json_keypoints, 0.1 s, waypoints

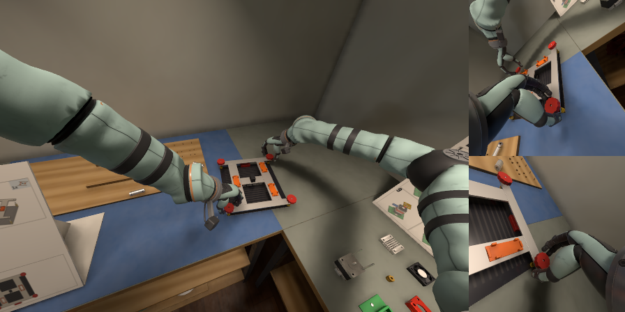R 640 -288 48, -1 -2 -100, 90 43 -1, 39, tips 13 14 105, 20 65 106, 6 65 105. L 436 -75 51, -1 -1 -100, -47 88 0, 38, tips 12 -14 104, 20 -65 105, 6 -65 105. Base. Head -12 30. Camera 191 -21 482, 72 -18 -67, -20 -98 4
{"right": {"points": [640.6, -285.9, 168.5, 613.2, -300.3, 48.9, 666.1, -275.3, 48.1], "thumb": [12.8, 14.0, 104.7], "index": [20.5, 65.5, 105.5], "middle": [5.7, 64.8, 105.1]}, "left": {"points": [437.6, -74.4, 170.6, 422.7, -49.8, 50.5, 449.9, -100.6, 50.6], "thumb": [12.2, -14.5, 104.2], "index": [20.3, -64.9, 105.0], "middle": [5.6, -64.6, 105.4]}, "base": [0.0, 0.0, 0.000], "head": [-0.211, 0.523]}

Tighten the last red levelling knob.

{"right": {"points": [642.1, -287.6, 168.2, 628.1, -315.1, 48.5, 654.6, -261.9, 47.9], "thumb": [12.0, 13.3, 104.7], "index": [20.5, 64.5, 105.5], "middle": [5.8, 64.9, 105.0]}, "left": {"points": [438.5, -73.5, 170.3, 412.0, -62.8, 50.3, 464.9, -85.2, 50.4], "thumb": [12.3, -14.3, 104.2], "index": [20.3, -65.1, 105.0], "middle": [5.7, -64.8, 105.4]}, "head": [-0.218, 0.520]}
